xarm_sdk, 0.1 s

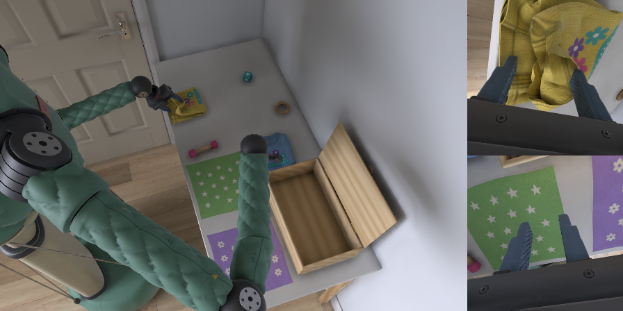R 602 -378 952, 0 0 -100, -35 -94 0, 33. L 607 167 822, 53 -14 -83, 81 -21 55, 64. Base. Camera 181 -830 2155, 31 41 -86, 79 -61 -1
right.set_servo_cartesian([601.5, -377.9, 952.1, -179.9, -0.1, -20.5])
right.set_gripper_position(257)
left.set_servo_cartesian([607.3, 167.0, 821.9, 146.5, 0.0, 75.1])
left.set_gripper_position(496)
base.move(0.0, 0.0, 0.0)

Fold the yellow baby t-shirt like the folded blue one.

right.set_servo_cartesian([601.5, -378.0, 952.0, -180.0, -0.1, -20.5])
left.set_servo_cartesian([602.4, 168.5, 822.7, 155.9, 0.1, 75.1])
left.set_gripper_position(620)
